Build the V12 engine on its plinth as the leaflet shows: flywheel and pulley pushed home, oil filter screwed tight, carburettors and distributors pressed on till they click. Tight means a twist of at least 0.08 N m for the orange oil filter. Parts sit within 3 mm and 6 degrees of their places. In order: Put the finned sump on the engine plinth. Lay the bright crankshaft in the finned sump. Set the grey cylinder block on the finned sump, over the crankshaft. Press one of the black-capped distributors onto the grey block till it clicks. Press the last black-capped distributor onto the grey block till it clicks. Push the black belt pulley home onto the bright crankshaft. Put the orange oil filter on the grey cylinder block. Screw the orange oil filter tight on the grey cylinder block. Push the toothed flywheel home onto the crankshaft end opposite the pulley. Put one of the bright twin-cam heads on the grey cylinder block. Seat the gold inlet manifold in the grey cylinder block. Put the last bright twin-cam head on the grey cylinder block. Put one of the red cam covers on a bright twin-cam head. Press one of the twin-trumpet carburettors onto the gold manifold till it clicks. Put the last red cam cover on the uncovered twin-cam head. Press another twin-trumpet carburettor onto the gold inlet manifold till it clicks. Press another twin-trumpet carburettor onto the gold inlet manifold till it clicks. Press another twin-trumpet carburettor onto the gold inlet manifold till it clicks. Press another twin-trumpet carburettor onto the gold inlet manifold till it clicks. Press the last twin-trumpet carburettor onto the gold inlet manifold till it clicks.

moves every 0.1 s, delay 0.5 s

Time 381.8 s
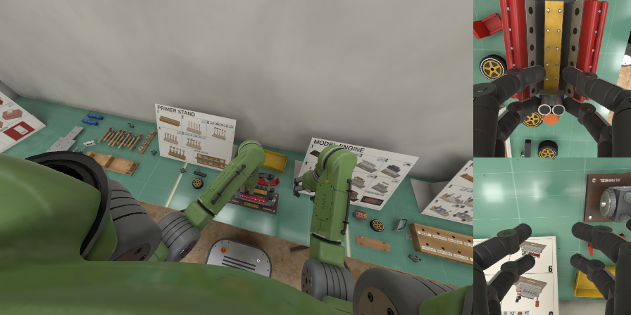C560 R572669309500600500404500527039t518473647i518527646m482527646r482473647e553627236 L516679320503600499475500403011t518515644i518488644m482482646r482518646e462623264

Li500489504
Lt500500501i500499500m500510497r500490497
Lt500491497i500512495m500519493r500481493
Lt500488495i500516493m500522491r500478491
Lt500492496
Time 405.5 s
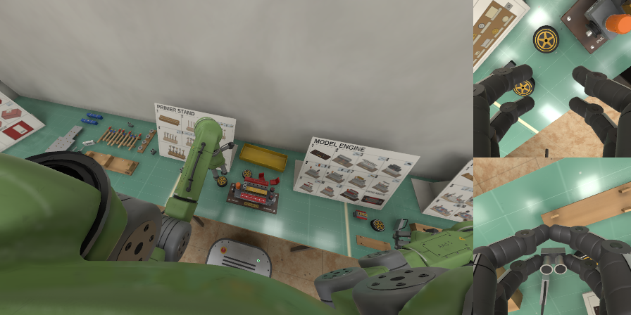C560 R664694262501600500416501554000t518492642i518504641m482518646r482483646e591626241 L480667335500600500549500413038t518527646i518473647m482473647r482527647e458619263

R454488528500482501500t500512495i500483492m500477490r500522490
R454488528501482502500i500488495m500478491
R455489528501482502500t500501499i500497499m500482493r500518493
R455489529500482501500t500494502i500507503m500492497r500507497
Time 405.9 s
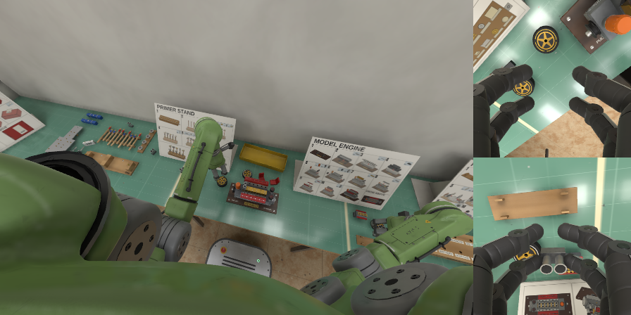C560 R645689275501600499405502530014t518484645i518514645m482519646r482482646e576628242 L480667335500600500549500413038t518527646i518473647m482473647r482527647e458619263

R454488529500482501500t500491503i500512504m500497499r500503499
R454488528500482501500t500493503i500510504
R455488528500482501500t500502500i500499500m500488496r500512496
R455488528501482501500t500511496i500486494m500480492r500520492
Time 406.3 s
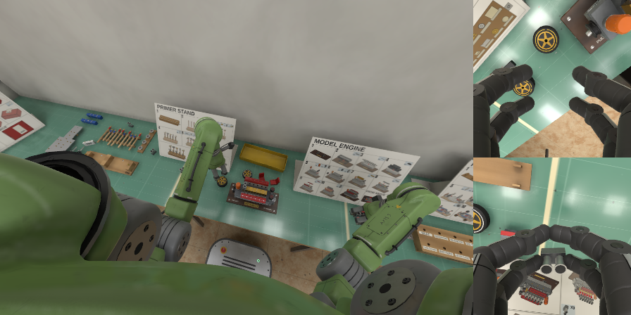C560 R624683289501600500400501500000t518492642i518504641m482518646r482483646e564627240 L480667335500600500549500413038t518527646i518473647m482473647r482527647e458619263

R455488528501483501500t500512495i500483493m500477491r500522491
R455489528500483501500i500488495m500478491
R455488529500482501500t500501499i500497499m500482493r500517493
R453489527500482501500t500494502i500508503m500492498r500507498
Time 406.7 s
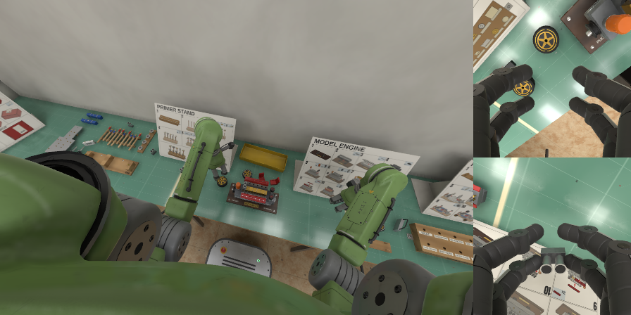C560 R607679300501600499403501477014t518484645i518514645m482519646r482482646e560626240 L480667335500600500549500413038t518527646i518473647m482473647r482527647e458619263

R452489524501482501500t500491503i500512504m500497499r500503499
R449491517501481501500t500493503i500510504
R447493509500481501500t500502500i500499500m500488496r500512496
R446496501500482501500t500511496i500486494m500480492r500520492
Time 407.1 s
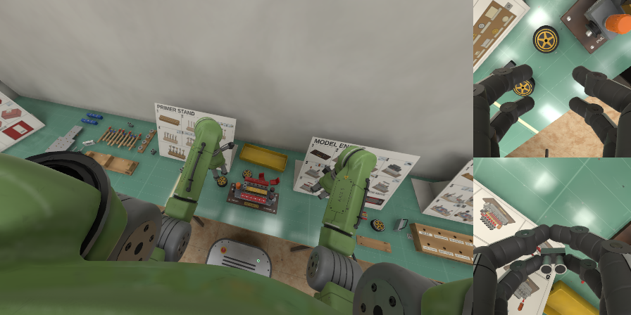C560 R588674313501600500412501453000t518492642i518504641m482518646r482483646e557625243 L480667335500600500549500413038t518527646i518473647m482473647r482527647e458619263

R446497496500482501500t500512494i500483492m500478490r500522490
R446498494500482501500t500508496i500488494m500478491
R446499493500482501500t500501499i500497499m500482493r500518493e491497497
R447499493500482501500t500494503i500508503m500492498r500507498e491497499
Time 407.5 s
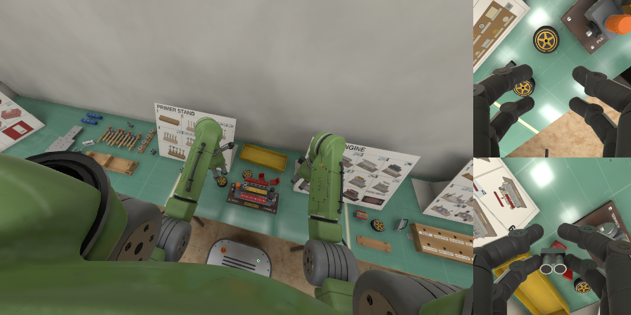C560 R565670322501600500430501428013t518485645i518514645m482519646r482482646e554622247 L480667335500600500549500413038t518527646i518473647m482473647r482527647e458619262

R447499493500483502500t500491503i500512504m500497499r500503499e491498502
R454504494500485502500m500497499
R467512495500489501500t500502499i500498499m500489496r500512496
R480518497500494501500t500511496i500486494m500480492r500520492
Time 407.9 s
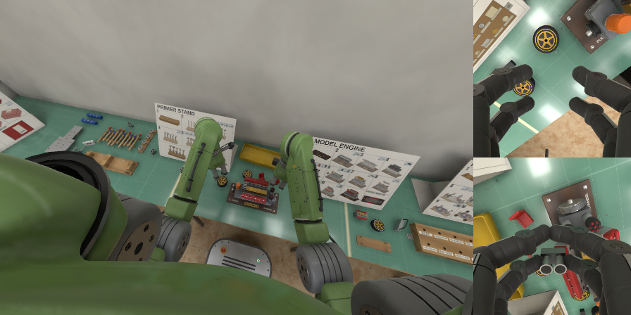C560 R544669322501600500449501414000t518492642i518504641m482518646r482483646e551622246 L480667335500600500549500413038t518527646i518473647m482473647r482527647e458619263

R492521498500497501500t500512495i500483493m500478491r500522490
R499516499t500508497i500488495m500478491
Rt500501500i500497499m500482493r500517493
Rt500494502i500508503m500492497r500507497
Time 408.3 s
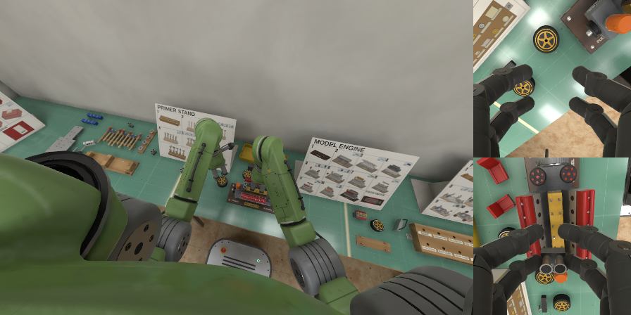C560 R524671319501600500470500405014t518484645i518514645m482519646r482482646e547622247 L481668335500600500549500413038t518527646i518473647m482473647r482527647e459619262

Rt500491503i500512504m500497499r500503499
R500500499t500493502i500510504
Rt500502500i500498500m500488496r500512496
Rt500511496i500485494m500479492r500521492
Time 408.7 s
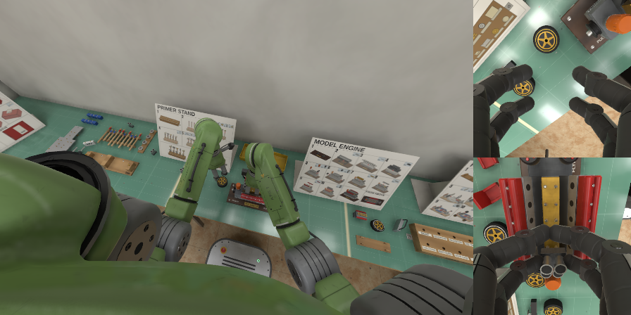C560 R520678319500600500474500403000t518492642i518504641m482518646r482484646e546625247 L480668335500600500549500413038t518527646i518473647m482473647r482527647e458619262

Rt500512495i500483493m500477491r500522491
Ri500489495m500478491
Rt500501499i500498499m500483493r500516493
Rt500493502i500509503m500493498r500506498
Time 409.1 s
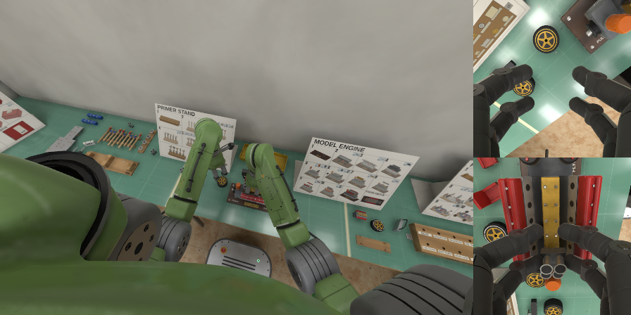C560 R520678319500600500474500403014t518484645i518514645m482519646r482482646e546626247 L480668335500600500549500413038t518527646i518473647m482473647r482527647e458619262

Rt500491503i500512504m500497499r500503499
Rt500494502i500509503m500495498r500505498
Rt500504499i500496498m500486495r500514495
Rt500512496i500484493m500477491r500522491
Rt500511496m500478491r500522491
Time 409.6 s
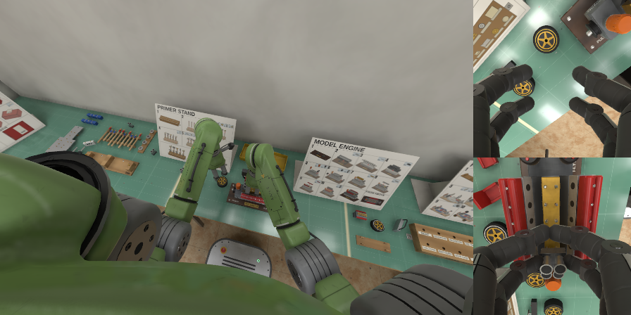C560 R520678319500600500474500403000t518492643i518504641m482518646r482483646e546626247 L480668335500600500549500413038t518527646i518473647m482473647r482527647e458619262

Ri500490496
Rt500501499i500498499m500483493r500518493
Rt500494502i500508503m500493498r500508498
Rt500491503i500512505m500497500r500503500
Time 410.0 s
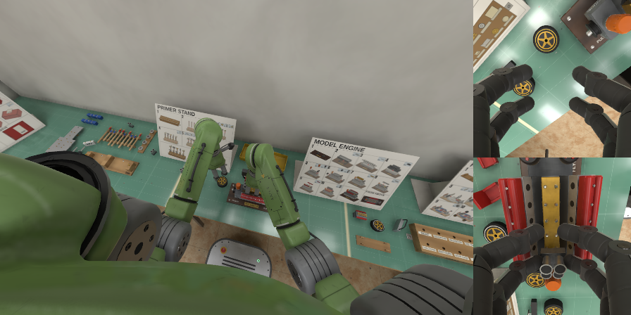C560 R520678319500600500474500403002t518490643i518508642m482518646r482483646e546626247 L480668335500600500549500413038t518527646i518473647m482473647r482527647e458619262

Ri500511504m500497499r500503499
Rt500502499i500498499m500489496r500512495
Rt500511496i500486494m500480492r500521491
Rt500512495i500483493m500478491r500522491
Ri500488495m500478491r500522491
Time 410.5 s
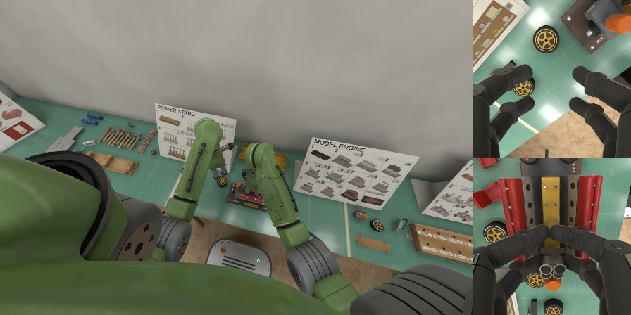C560 R520678319500600500474500403002t518490643i518507642m482518646r482483646e546626247 L480668335500600500549500413038t518527646i518473647m482473647r482527647e458619262

Rt500502499i500497499m500482493r500517493
Rt500494502i500508503m500492498r500507498
Rt500491503i500512504m500497499r500503499
Rt500493503i500510504
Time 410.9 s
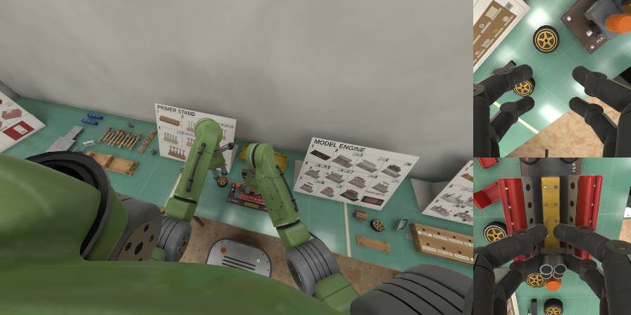C560 R520678319500600500474500403000t518492642i518505641m482518646r482483646e546626247 L480668335500600500549500413038t518527646i518473647m482473647r482527647e458619262

Rt500502500i500499500m500488496r500512496
Rt500511496i500486494m500480492r500520492
Rt500512494i500483492m500477490r500522490
Rt500508496i500488494
Rt500501499i500497499m500482493r500518493
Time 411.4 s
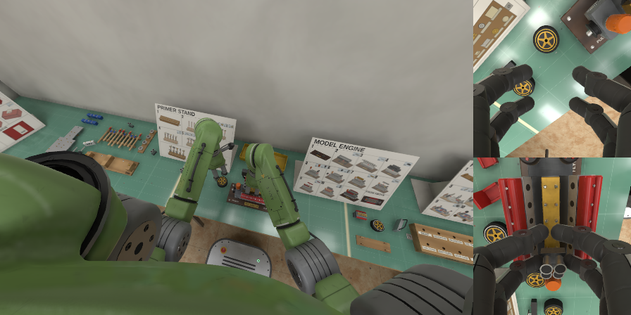C560 R520678319500600500474500403010t518486645i518512644m482519646r482482646e546626247 L480668335500600500549500413038t518527646i518473647m482473647r482527647e458619262

Rt500494502i500507503m500492497r500507497
Rt500491503i500512504m500497499r500503499
Ri500511504
Rt500501500i500499499m500488496r500512496
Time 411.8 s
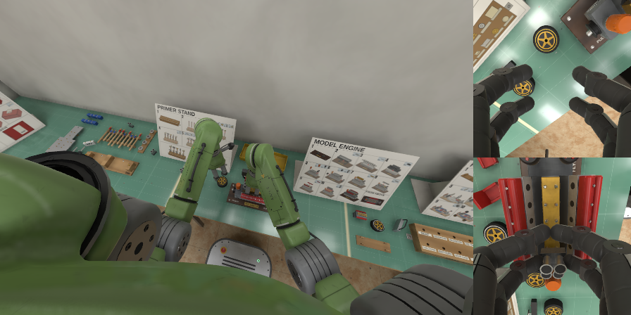C560 R520678319500600500474500403000t518493642i518504641m482518646r482483646e546626247 L480668335500600500549500413038t518527646i518473647m482473647r482527647e458619262

R501500499t500510496i500486494m500480492r500520492
R501501500t500512496i500483493m500478491r500522491
R501503500i500488495m500478491
R501504499t500502499i500497499m500482493r500517493
R501504499t500495502i500507503m500492498r500507498
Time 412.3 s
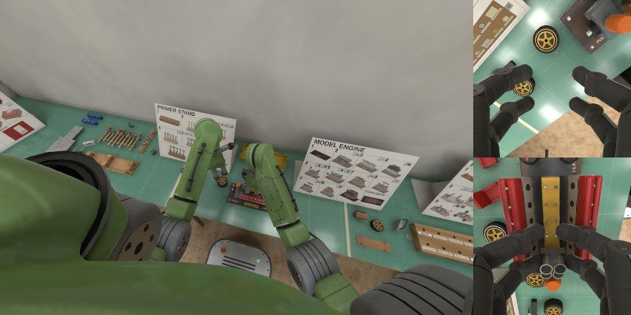C560 R520678319500600500474500403014t518484645i518514645m482519646r482482646e546626247 L480668335500600500549500413038t518527646i518473647m482473647r482527647e458619262

R501505499t500491503i500512504m500497499r500503499
R500504499t500493503i500510504
Rt500501500i500499500m500488496r500511496
Rt500510496i500486494m500480492r500520492
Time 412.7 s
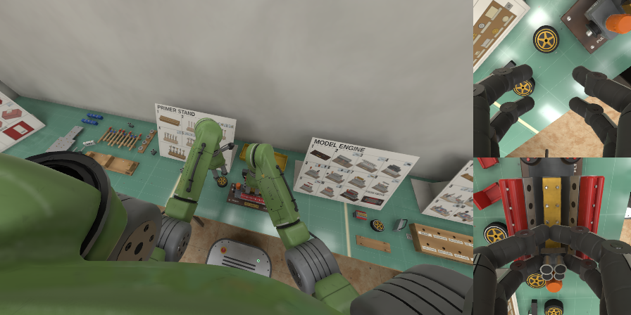C560 R520679319500600500474500403000t518492643i518504641m482518646r482484646e546626247 L480668335500600500549500413038t518527646i518473647m482473647r482527647e458619262

Rt500512495i500484493m500477491r500522491
Rt500508496m500478491
Rt500501500i500498500m500483494r500516494
Rt500494502i500508503m500493498r500506498
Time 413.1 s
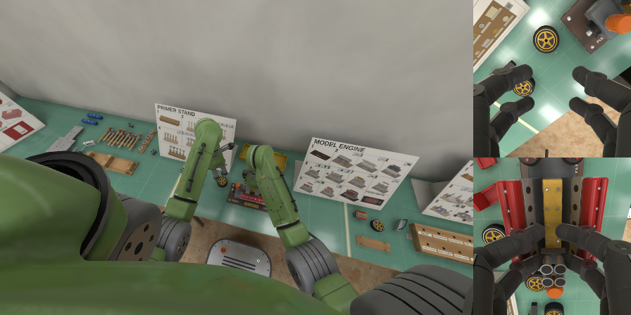C560 R521681320500600500474500403013t518485645i518514645m482519646r482483646e546627247 L480668335500600500549500413038t518527646i518473647m482473647r482527647e458620262

Rt500491503i500512504m500497499r500503499
Rt500493502i500510503
Rt500501500i500501500m500491497r500509497
Rt500509496i500489495m500482493r500517493
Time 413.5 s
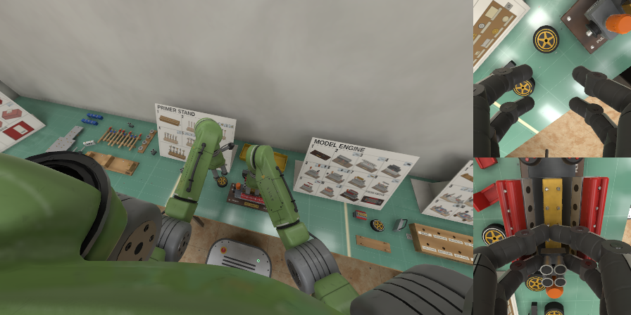C560 R521681320500600500474500403000t518492643i518504641m482518646r482483646e546627247 L480668335500600500549500413038t518527646i518473647m482473647r482527647e458619263

Rt500512495i500483493m500478491r500522491
hold
Ri500493497
Rt500498501i500502501m500487496r500512496
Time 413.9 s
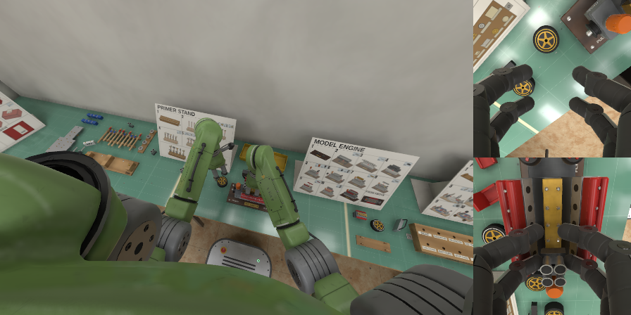C560 R521681320500600500474500403013t518485645i518514645m482519646r482483646e546627247 L480668335500600500549500413038t518527646i518473647m482473647r482527647e458620263

Rt500492504i500511505m500497500r500503500
Rt500491503i500512504
Rt500496501i500505502m500493498r500507498
Rt500506497i500492496m500484494r500516494
Rt500513495i500483493m500477491r500522491
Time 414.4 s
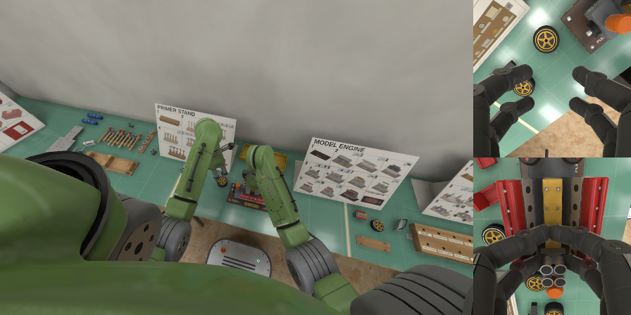C560 R521681319500600500474500403000t518492642i518505641m482518645r482483645e546627247 L480668335500600500549500413038t518527646i518473647m482473647r482527647e458619263

Rm500478491r500522491
R500501499t500505498i500492496
R500504499t500501500i500499500m500483494r500517494
R500506499t500493502i500509503m500493498r500506498
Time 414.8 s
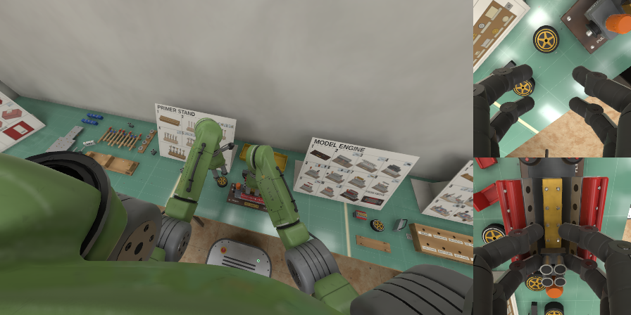C560 R521681320500600500474500403013t518485645i518514645m482519646r482483646e546627247 L480668335500600500549500413038t518527646i518473647m482473647r482527647e458619263

R501508498t500491503i500512504m500497499r500503499
R501510498
R501511498t500503499i500497499m500488496r500512496
R501510498t500503499i500497499m500491498r500508498
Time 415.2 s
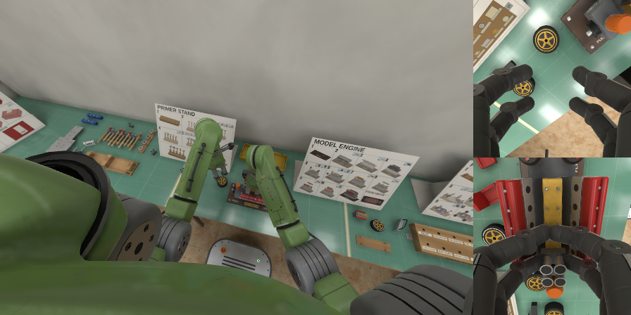C560 R520681320500600500474500403000t518492643i518504641m482518646r482484646e546627247 L480668335500600500549500413038t518527646i518473647m482473647r482527647e458620263

Rt500502499i500498499m500493499r500506499
R501508498t500499501m500493500
R501503498i500501501
R501498498
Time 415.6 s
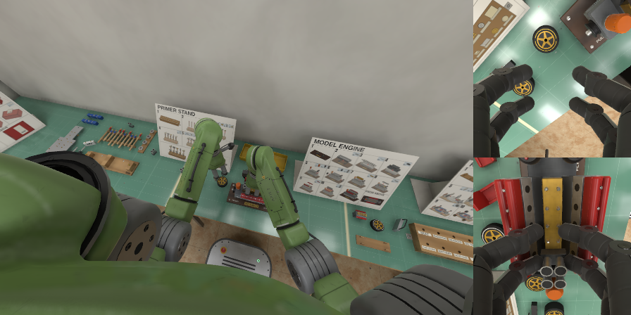C559 R520682320499600501474501403014t518485645i518514645m482519644r482483645e546628248 L480668335500600500549500413038t518527646i518473647m482473647r482527647e458620263

R501498499r500507499
Ri500499499m500492498r500508498
Rt500501499i500498499m500490497r500509497
Rt500502499i500496499m500489497r500510497
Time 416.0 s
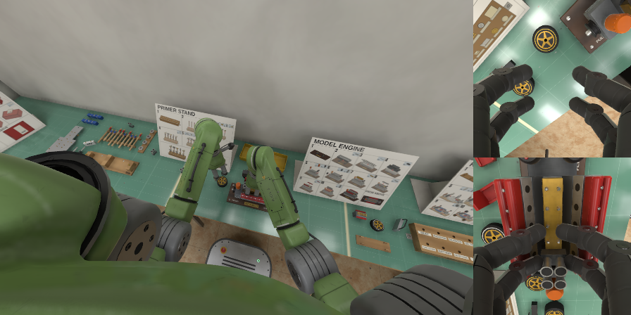C559 R520682320499600501474501403009t518487645i518512644m482519645r482483645e546628247 L480668335500600500549500413038t518527646i518473647m482473647r482527647e458620263

Rt500503499i500496499m500488496r500512496
Rt500503498i500496498m500486495r500513495
Rt500503499i500496498m500485495r500514495
Rt500503499i500496498m500484494r500516494
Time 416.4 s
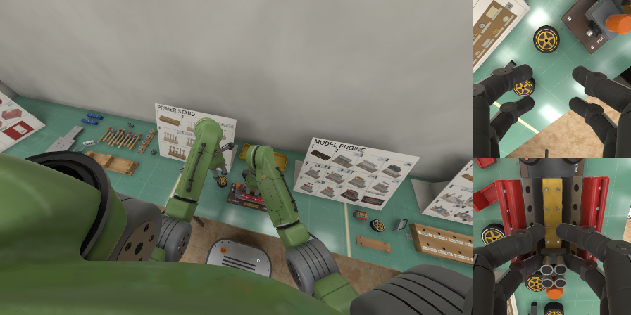C560 R521681319500600500474500403008t518487645i518511644m482519646r482483646e546627247 L481668335500600500549500413038t518527646i518473647m482473647r482527647e459619262

Rt500503499i500496498m500483493r500517493
Rt500503499i500495498m500481493r500518493
Rt500504498i500495498m500480492r500519492
Rt500499501i500501501m500487496r500513496
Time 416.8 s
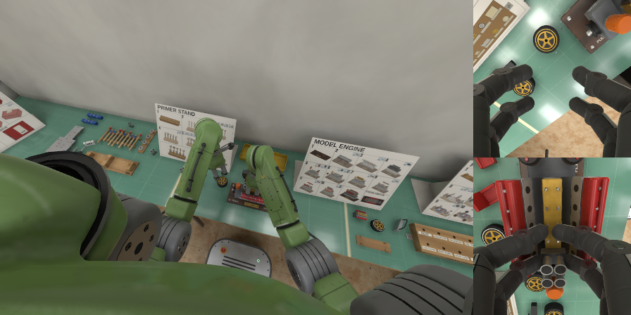C560 R521681319500600500474500403000t518491643i518506642m482519646r482483646e546627247 L481668335500600500549500413038t518527646i518473647m482473647r482527647e459619263

Rt500492503i500511504m500497499r500503499
hold
Rt500498500i500503501m500490497r500509497
Rt500508496i500489495m500481493r500518493
Rt500512495i500484493m500477491r500522491
Rt500509496
Rt500504498i500494497m500479491r500520491
Rt500497502i500504502m500489497r500510497
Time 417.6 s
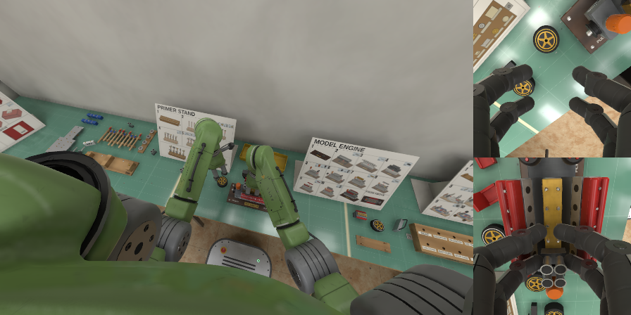C560 R521681320500600500474500403012t518485645i518513645m482519646r482483646e546627247 L481668335500600500549500413038t518527646i518473647m482473647r482527647e459619263

Rt500492503i500511504m500497499r500503499
Rt500492503i500511504
Rt500499501i500502501m500490497r500509497
Rt500508497i500489496m500481493r500518493
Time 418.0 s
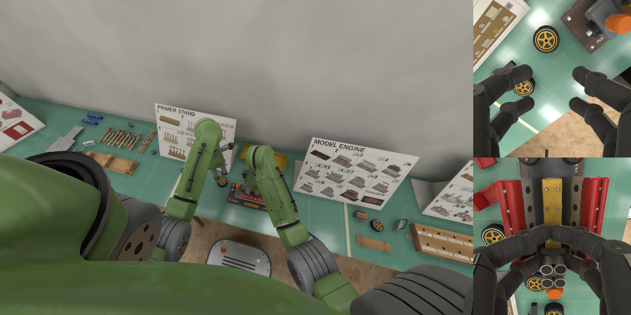C560 R521681320500600500474500403000t518492642i518504641m482518646r482484646e546627247 L481668335500600500549500413038t518527646i518473647m482473647r482527647e459619263

Rt500512495i500484493m500477491r500522491
hold
Rt500503498i500495497m500480492r500519492
Rt500496502i500505502m500490497r500509497
Rt500491503i500512504m500497499r500503499
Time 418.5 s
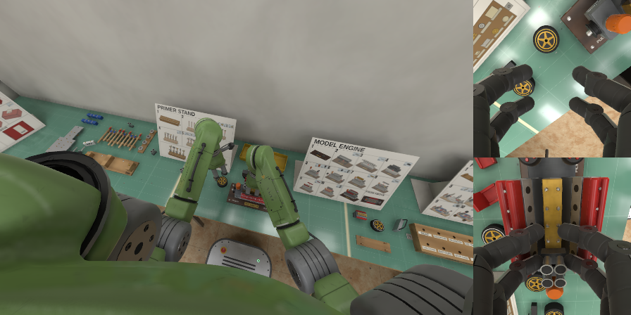C560 R521681320500600500474500403010t518486645i518513644m482519646r482483646e546627247 L481668335500600500549500413038t518527646i518473647m482473647r482527647e458619263

Rt500492503i500510504
Rt500499500i500501501m500490497r500509497
Rt500509496i500488495m500481493r500518493
Rt500512495i500483493m500477491r500522491
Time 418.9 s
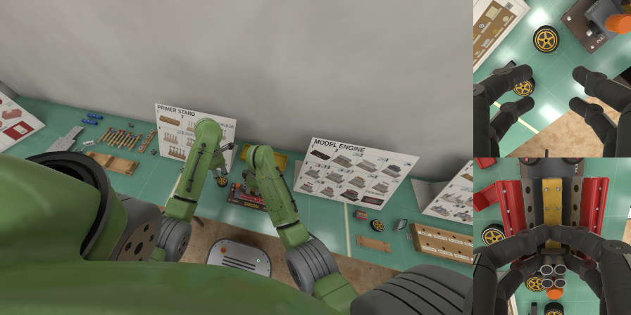C560 R521681320500600500474500403000t518492643i518505641m482519646r482483646e546627247 L481668335500600500549500413038t518527646i518473647m482473647r482527647e458619263

Ri500487494
Rt500504498i500493497m500478491
Rt500498501i500502501m500487496r500512496
Rt500491503i500512504m500497499r500503499
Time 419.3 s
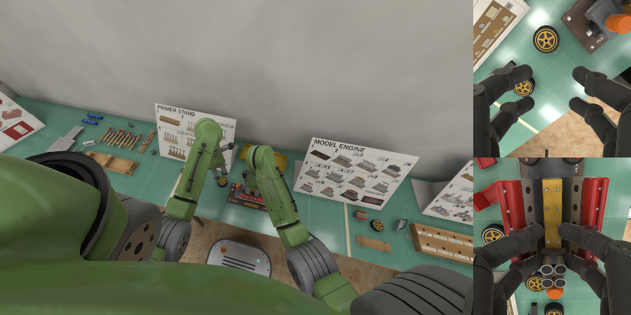C560 R521681320500600500474500403006t518488644i518510644m482519646r482483646e546627247 L481668335500600500549500413038t518527646i518473647m482473647r482527647e458619263

hold
Rt500496501i500506502m500493498r500507498
Rt500507498i500492497m500484494r500516494
Rt500513495i500483493m500477491r500522491
hold
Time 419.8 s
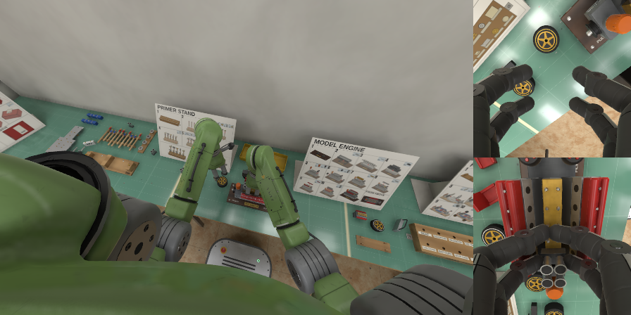C560 R521681320500600500474500403000t518491643i518505642m482519646r482483646e546627247 L481668335500600500549500413038t518527646i518473647m482473647r482527647e458619263

Rt500505498i500492496r500521491
Rt500499500i500501500m500486495r500513495
Rt500491503i500512504m500496499r500503499
Rm500497499
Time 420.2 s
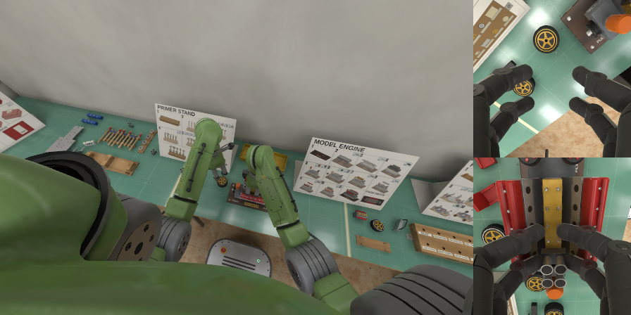C560 R521681320500600500474500403000t518491643i518506642m482519646r482484646e546627247 L481668335500600500549500413038t518527646i518473647m482473647r482527647e458619263

Rt500494502i500508503m500495499r500505499
Rt500505498i500493497m500485495r500514495
Rt500513495i500483493m500477491r500522491
Ri500484493
Rt500503499i500495498m500483494r500516494
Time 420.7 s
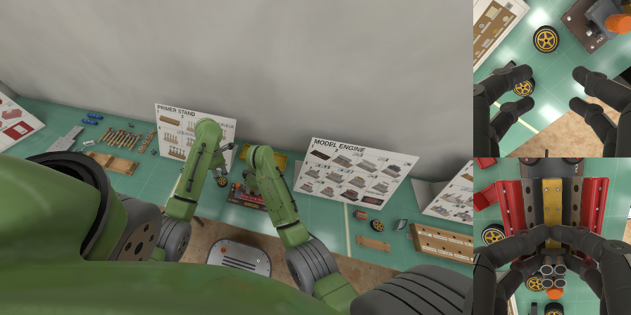C560 R521681320500600500474500403005t518488644i518509643m482519646r482483646e546627247 L480668335500600500549500413038t518527646i518473647m482473647r482527647e458619263

Rt500492502i500509503m500495498r500504498
Rt500485504i500518505m500504500r500494500
Rt500486504i500518505m500505501r500493501
Rm500505501r500493501
